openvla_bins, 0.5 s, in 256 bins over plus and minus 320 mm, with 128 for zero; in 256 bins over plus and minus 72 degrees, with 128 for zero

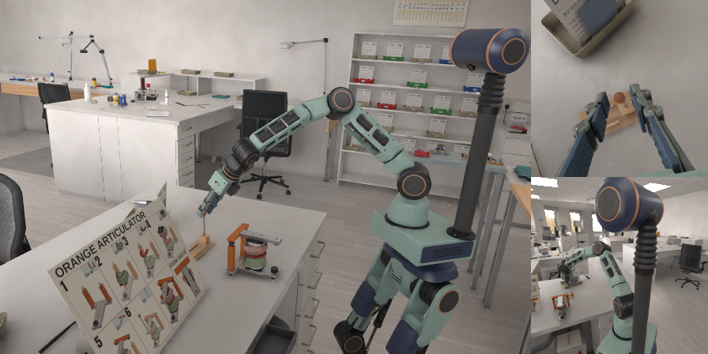R -205 112 1422, -51 68 52, 53 -23 82, 34. Base. Camera 701, 5 -95 -32

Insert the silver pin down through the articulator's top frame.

128 128 128 128 128 128 16 128 128 128
